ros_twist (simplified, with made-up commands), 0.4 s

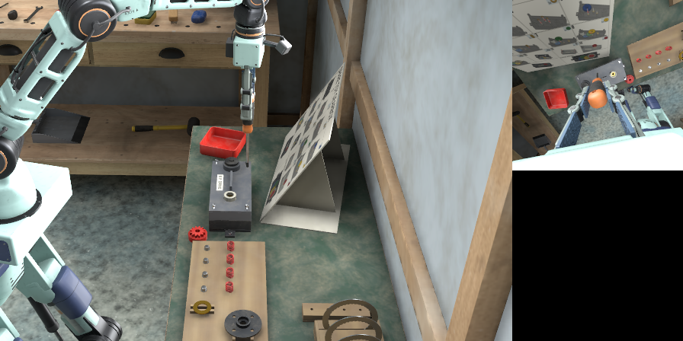R 497 316 286, -1 0 -100, 10 -99 0, 32. Base. Camera 799 -1054 1051, -16 81 -56, 98 22 3

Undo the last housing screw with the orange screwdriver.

twist: {linear: {x: -0.020, y: 0.108, z: -0.001}, angular: {x: -0.01, y: 0.01, z: -2.04}}
gripper: {position: 0.000}
cmd_vel: {linear: {x: 0.000, y: 0.000}, angular: {z: 0.000}}
